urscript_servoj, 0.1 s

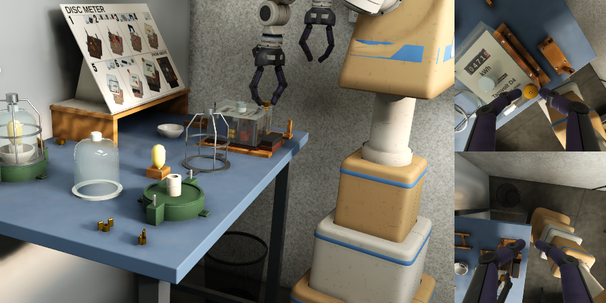R joints 125 24 -108 127 -69 23 -3, 302 -177 231, 0 0 -100, -96 -27 0, 15, tips 0 -16 146, 0 15 147. L joints 115 -7 -125 100 -49 17 -101, 337 55 125, 0 0 -100, -46 -89 0, 29, tips 0 23 145, 0 -22 146. Torso joints 565. Base. Camera -299 1265 413, 50 -81 -31, -84 -54 5
servoj([2.1781, 0.4186, -1.8809, 2.2117, -1.1988, 0.3964, -0.0594]) # right
rq_move(225) # right
set_thumb([0.000, -0.016, 0.146]) # right
set_index([0.000, 0.015, 0.147]) # right
servoj([2.0072, -0.1143, -2.1733, 1.7540, -0.8628, 0.3031, -1.7669]) # left
rq_move(196) # left
set_thumb([0.000, 0.023, 0.145]) # left
set_index([0.000, -0.022, 0.146]) # left
set_torso([0.565])
set_base([0.000, 0.000, 0.0000])

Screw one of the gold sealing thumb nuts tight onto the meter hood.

servoj([2.1778, 0.4191, -1.8814, 2.2110, -1.1990, 0.3964, -0.0604]) # right
set_thumb([0.000, -0.017, 0.146]) # right
servoj([1.9678, -0.0930, -2.1193, 1.7441, -0.9379, 0.2820, -1.4257]) # left
rq_move(187) # left
set_thumb([0.000, 0.025, 0.145]) # left
set_index([0.000, -0.024, 0.146]) # left
